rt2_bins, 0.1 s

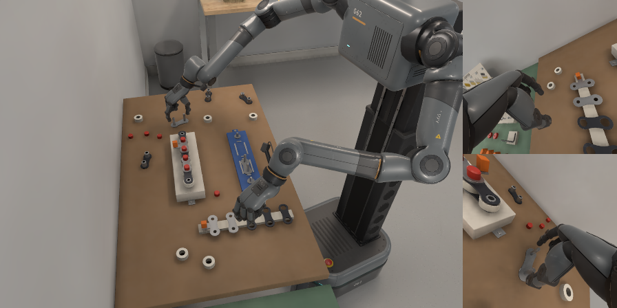R 619 -472 45, 0 -2 -100, 100 -1 0, 46, tips 17 4 123, 27 88 125, 6 44 75, -13 40 66. L 622 200 154, 0 0 -100, -99 -17 0, 30, tips 17 -14 124, 26 -78 125, 6 -44 75, -13 -40 67. Base. Camera 938 768 1012, -30 -66 -69, -90 43 -2

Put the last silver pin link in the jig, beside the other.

0 127 128 126 128 128 128 151 128 126 127 129 130 127 128 128 129 128 128 130 128 128 128 128 128 128 175 128 128 128 128 128 128 128 128 128 128 128 128 128 128 128
